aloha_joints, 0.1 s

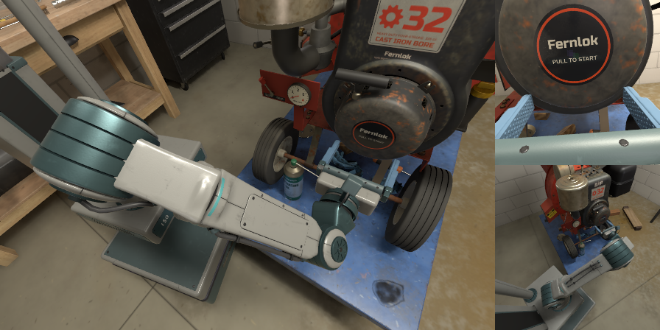R joints 26 50 26 96 83 70 38, 660 139 368, 27 96 -1, 96 -27 0, 110. Torso joints 212. Base. Camera 580 -219 775, -31 54 -78, 93 32 -15
[0.458, 0.872, 0.453, 1.671, 1.450, 1.223, 0.656, 1.00, 0.212, 0.000, 0.000, 0.000]

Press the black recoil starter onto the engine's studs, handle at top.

[0.453, 0.861, 0.457, 1.667, 1.455, 1.220, 0.698, 1.00, 0.212, 0.000, 0.000, 0.001]
